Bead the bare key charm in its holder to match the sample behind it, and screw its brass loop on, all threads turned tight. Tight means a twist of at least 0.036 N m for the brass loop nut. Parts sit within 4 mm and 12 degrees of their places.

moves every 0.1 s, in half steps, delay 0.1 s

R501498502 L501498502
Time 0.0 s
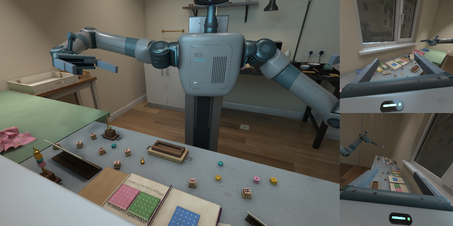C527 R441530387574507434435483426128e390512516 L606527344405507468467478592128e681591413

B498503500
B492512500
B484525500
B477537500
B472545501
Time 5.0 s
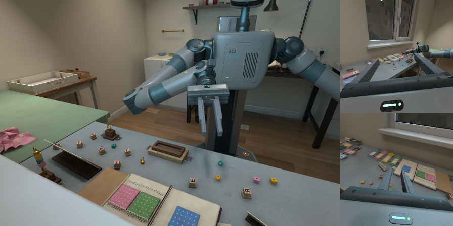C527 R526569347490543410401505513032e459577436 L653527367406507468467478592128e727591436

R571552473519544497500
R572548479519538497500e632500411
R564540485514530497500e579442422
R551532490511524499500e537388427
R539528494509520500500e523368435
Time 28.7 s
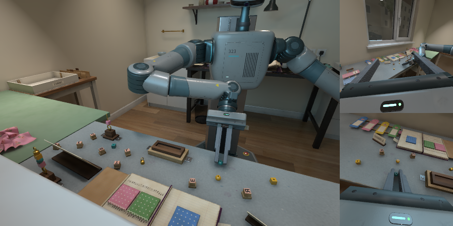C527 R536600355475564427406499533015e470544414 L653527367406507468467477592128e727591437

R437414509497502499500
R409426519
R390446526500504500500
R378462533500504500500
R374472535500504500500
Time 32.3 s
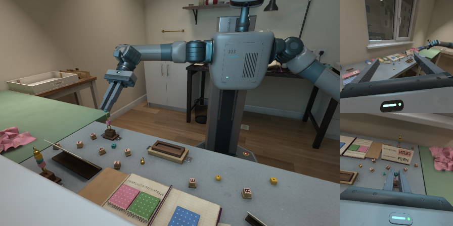C527 R433572402466564431410500544015e431535529 L653527367406507468467478592128e727591436

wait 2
R500500500
R500504500
R500508500
R501510502
R499512503
R499512503
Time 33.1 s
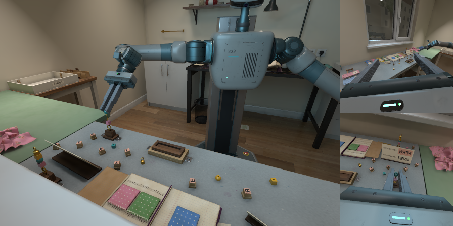C527 R433574401466564431410500544015e431535529 L653527367406507468467478592128e727591436

R501512502
R501512502
R501512502
R501512502
R501512502
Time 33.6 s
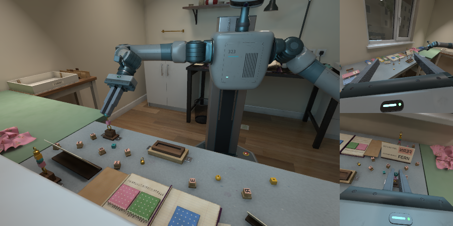C527 R433577401466564431410500544015e431535529 L653527367406507468467478592128e727591436

R501512502
R501512502
R501512502
R501512502
R501512502
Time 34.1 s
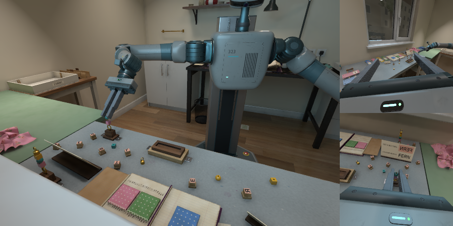C527 R433580401466564431410500544015e431535529 L653527367406507468467478592128e727591436

R501510502
hold
hold
hold
hold
R501498502500500500517
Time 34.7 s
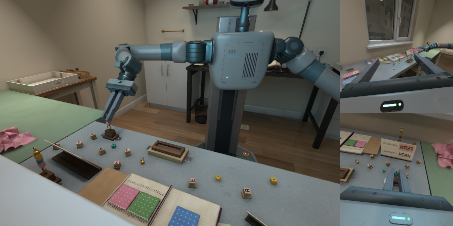C527 R433582401466564431410500544015e431535529 L653527367406507468467478592128e727591436

hold
hold
hold
R503484501e500506496
R504458500e498504496
R518432491e494504483
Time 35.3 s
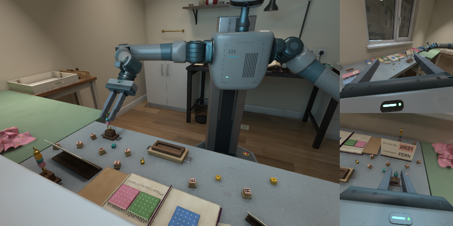C527 R433581401466564431410500544032e431535529 L653527367406507468467478592128e727591436

R539416476500496500500
R569426459500494500500
R593456444500492500500
R608486439498490501500
R615506435498490501500
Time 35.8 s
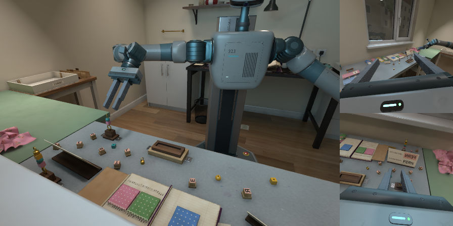C527 R443568395468564430409500541032e428534519 L653527367406507468467478592128e727591437

R618514436498488501500
R618518436500488500500
R619520438499488498500
R619520438499488498500e517488361
R620518439497486499500
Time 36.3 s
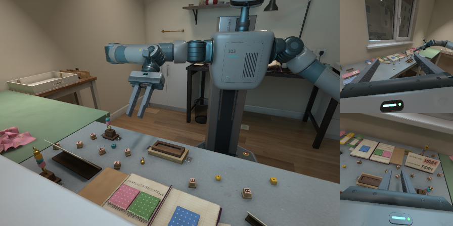C527 R468571380474563427406500534032e427531491 L653527367406507468467478592128e727591437

R620518441498486501500
R621518443498486501500
R621518443500486500500
R622518445500486500500
R623518447500486500500
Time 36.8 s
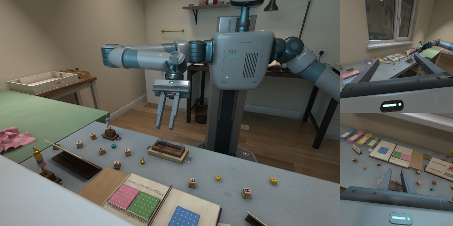C527 R494575367481563424403500524032e434530460 L653527367406507468467478592128e727591436

R624518448497486499500e568508378
R625518450497486499500e576506385
R626520452498486501500
R624520453500486500500
R624518453500486500500
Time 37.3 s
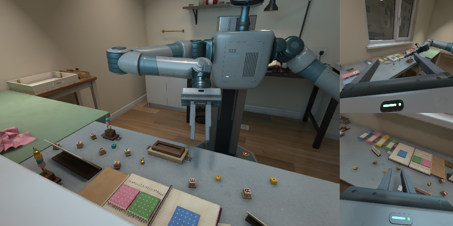C527 R521580355489562422401500514032e449531434 L653527367406507468467478592128e727591437

R625518455499488498500
R624518457497488499500
R622518458497490499500
R615518462498490501500
R604520466500492500500
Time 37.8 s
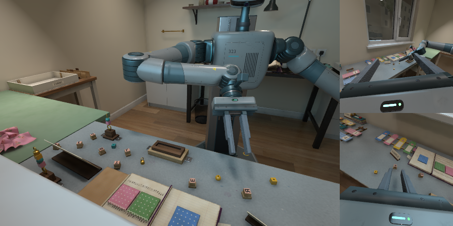C527 R549584344496562422400500506032e469535414 L653527367406507468467477592128e727591437

R588522474500492500500
R571524480
R551526485499496498500
R532526493
R514522497
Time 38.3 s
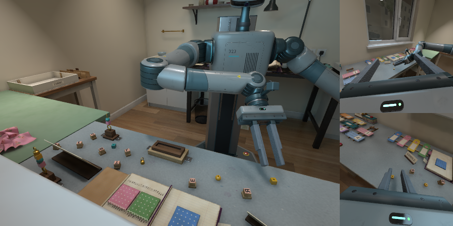C527 R568590337499562422400500501032e486540403 L653527367406507468467477592128e727591437

hold
hold
R499498503
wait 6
R496498502
Re502494499
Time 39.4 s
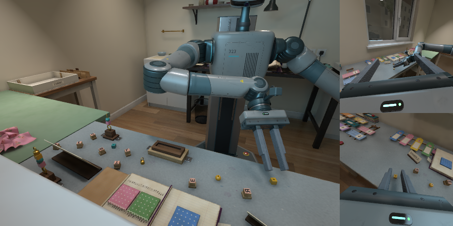C527 R569593337500562421400500500032e486541403 L653527367406507468467477592128e727591437

hold
hold
hold
R496516497500506500500
R496532493500510500500
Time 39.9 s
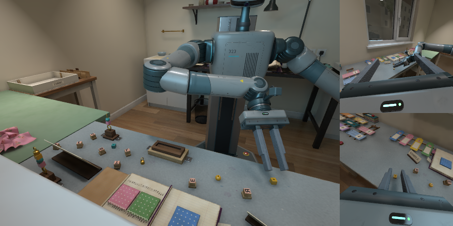C527 R569593337500562421400500501032e486540403 L653527367406507468467477592128e727591437

R498542492500512500500
R499538494
R499530498
R498518501498502501500
R498510501
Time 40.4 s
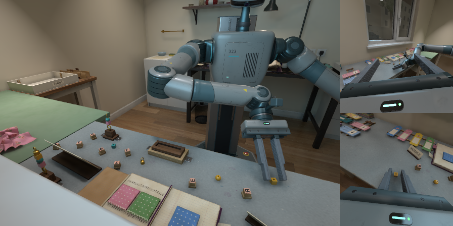C527 R569601335495562422400500506032e490545402 L653527367406507468467477592128e727591437

R499504503
hold
R499498503500500500494
hold
R498498501500500500494
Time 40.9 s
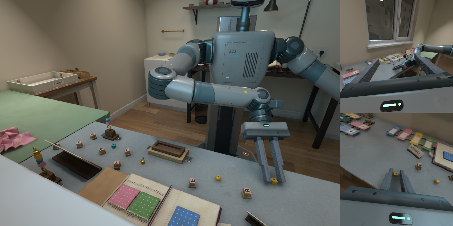C527 R569602335494561421400500507026e490546402 L653527367406507468467477592128e727591437

hold
R498498501499500498494
hold
R497498504500500500495
hold
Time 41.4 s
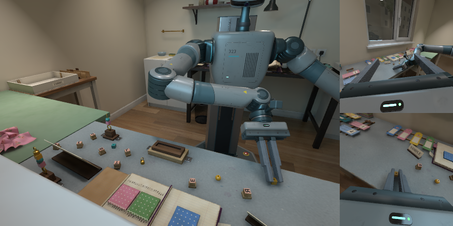C527 R569602335495561421400500507013e490547402 L653527367406507468467477592128e727591437

hold
hold
R496472502500500500496
R488444504500502500504
R464420509
R437414516499506498500
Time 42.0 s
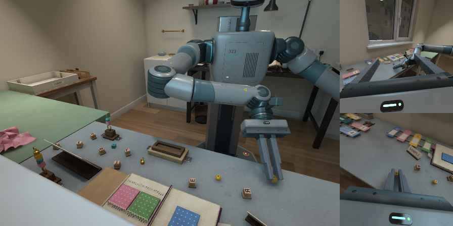C527 R569598335494562421400499507013e490544402 L653527367406507468467477592128e727591437

R408430526500506500500
R387448535500508500500
R377468540500508500500
R373478542500510500500
R374482544500510500500
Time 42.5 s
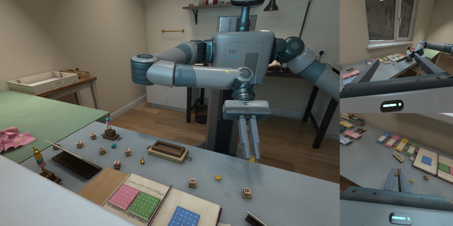C527 R547584342490561422401500512013e468535414 L653527367406507468467477592128e727591437

R373484546500512500500
R374482548500512500500
R373482551500512500500
R374482552500512500500e416486601
R375484554500512500500e421484610
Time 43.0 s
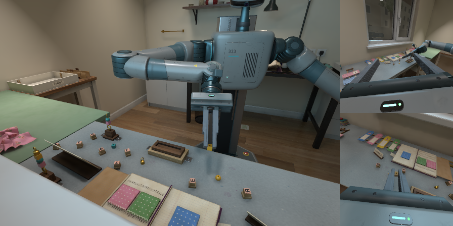C527 R522581351485561422402500520013e452533430 L653527367406507468467477592128e727591437

R378484555501512502500
R379484557501512502500
R380482559500512500500
R379484561500512500500
R382484564500512500500
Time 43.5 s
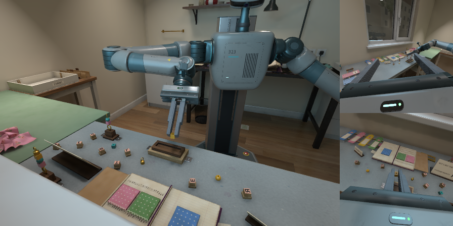C527 R495578363478561424404500528013e436531455 L653527367406507468467477592128e727591436

R383482566500512500500
R384482568500512500500
R385482569500510500500
R386482571500510500500
R387482573500510500500
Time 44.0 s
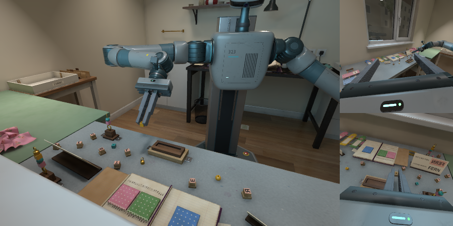C527 R470574377472561426407500536013e427532486 L653527367406507468467478592128e727591436

R390482571501510502500
R395484571501508502500
R403486565500508500500
R414490559500506500500
R427494550500506500500e517510583
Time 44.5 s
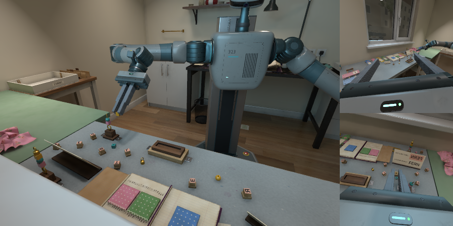C527 R446571393467562429409500542013e428533515 L653527367406507468467478592128e727591436

R441498543e516512562
R457504531
R473510522
R488508513
hold
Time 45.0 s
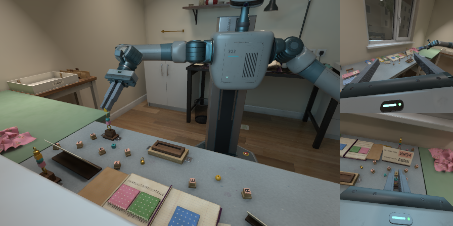C527 R434571401465562429410500544013e431535529 L653527367406507468467478592128e727591436

R499500503
hold
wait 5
R503498501
R504498500
hold
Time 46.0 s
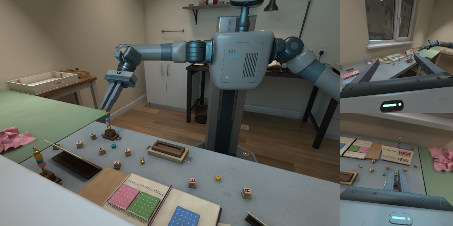C527 R433572402465562429410500544013e431535530 L653527367406507468467478592128e727591436

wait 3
R499500503
R497502504
R497506504
R499510503
R501512502
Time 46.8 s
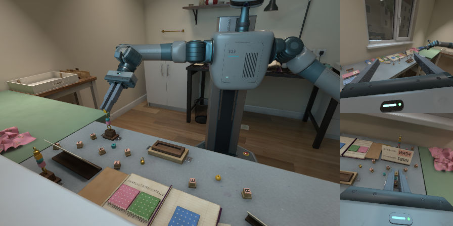C527 R433573402465562429410500544013e431535530 L653527367406507468467478592128e727591436

R501512502
R501512502
R501512502
R501512502
R501512502
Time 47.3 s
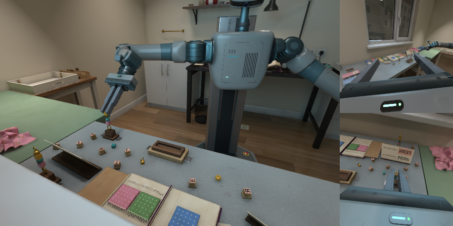C527 R433576402465562430410500544013e431535530 L653527367406507468467478592128e727591436

R501512502
R501510502
hold
hold
hold
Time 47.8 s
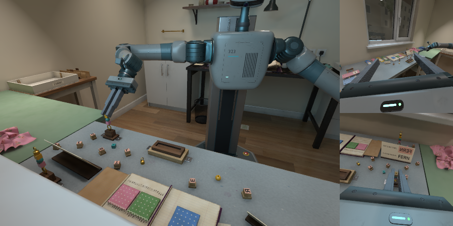C527 R433579402465562429410500544013e431535530 L653527367406507468467478592128e727591436

R501498502500500500519
hold
hold
hold
R501494502
R504474498
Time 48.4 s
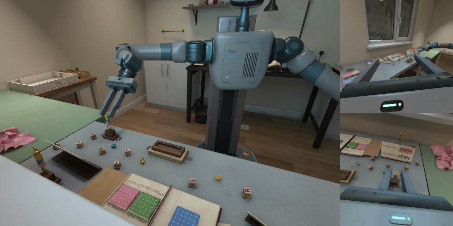C527 R433579402465562430410500544032e431535530 L653527367406507468467478592128e727591436

R509452491502498499500
R529450469513494498500
R550468448524488495500
R565496433534482492500
R566516435538480492500
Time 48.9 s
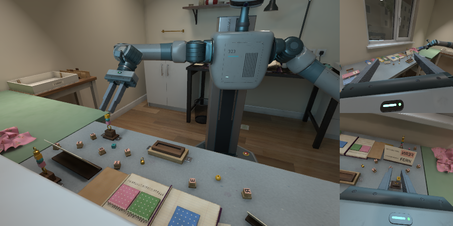C527 R437572397468567432409498541032e429533522 L653527367406507468467478592128e727591436

R562528442540480491500
R559530448540480491500
R555532450540480491500
R553530451541480493500e513484370
R553530451541480493500e519480369
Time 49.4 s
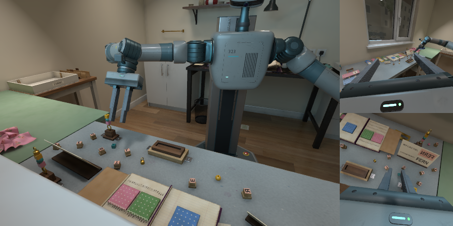C527 R450577384483586452404495526032e427531493 L653527367406507468467478592128e727591436

R554528452539480494500
R554530452538482492500
R555530450538482492500
R554534448538482492500
R554536448537482493500
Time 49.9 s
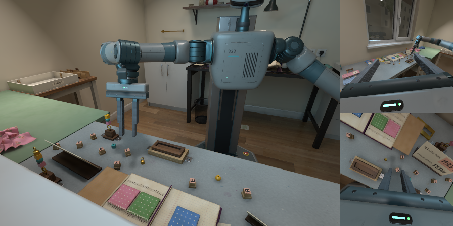C527 R462584373494597479401496510032e432527465 L653527367406507468467478592128e727591437

R549536455529486494500
R540536464521490496500
R524532477512494496500
R513528487
R504518496
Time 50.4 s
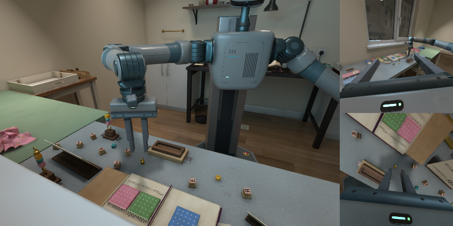C527 R471593363500600499400500499032e442528443 L653527367406507468467477592128e727591437

hold
hold
hold
hold
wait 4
R501516502
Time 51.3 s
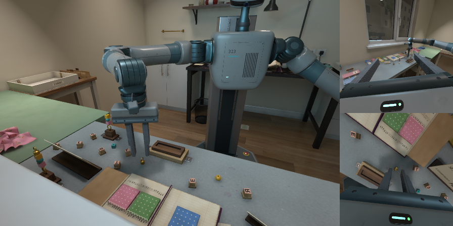C527 R472595362500600500400500499032e443529442 L653527367406507468467478592128e727591437

R503532501e503508496
R504542503
R503538501
R501530502
R501520502
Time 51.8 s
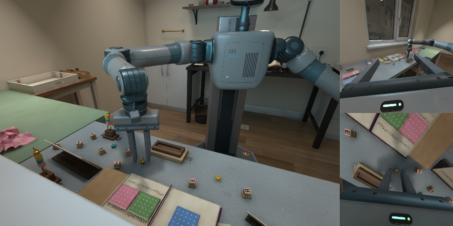C527 R472602362500600500400500499032e443531442 L653527367406507468467478592128e727591437

R501510502
hold
hold
R501498502500500500494
hold
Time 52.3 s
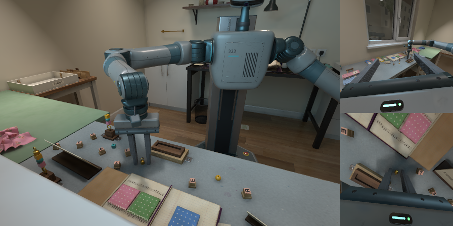C527 R472604362500600500400500499028e443532442 L653527367406507468467478592128e727591437

R501498502500500500494
hold
R501498502500500500494
hold
R499498503500500500495
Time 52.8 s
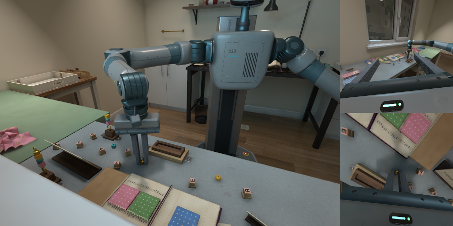C527 R472604362500600500400500499014e443532442 L653527367406507468467478592128e727591437

hold
R499498503500500500495
hold
hold
R500472500
R499444503500506500500
